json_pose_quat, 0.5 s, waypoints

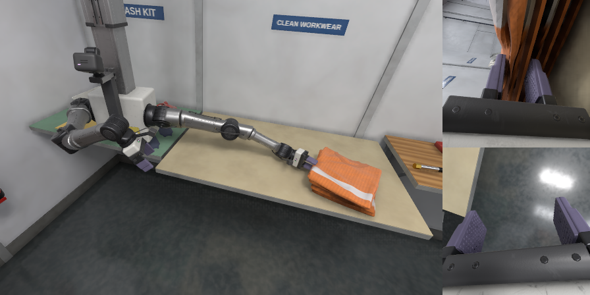R 433 309 1021, -16 50 -85, 95 32 0, 94. L 143 1063 864, 56 83 -4, -2 -3 -100, 29. Base. Camera 1073 648 1555, -82 -7 -57, -11 99 5
{"right": {"position": [0.433, 0.309, 1.021], "rotation": [0.221, -0.561, -0.781, -0.162], "gripper": 0.094}, "left": {"position": [0.143, 1.063, 0.864], "rotation": [0.663, -0.689, 0.210, -0.202], "gripper": 0.029}, "base": [0.000, 0.000, 0.000]}

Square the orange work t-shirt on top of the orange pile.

{"right": {"position": [0.434, 0.309, 1.021], "rotation": [0.220, -0.561, -0.782, -0.160]}, "left": {"position": [0.144, 1.063, 0.865], "rotation": [0.666, -0.686, 0.213, -0.202], "gripper": 0.072}}
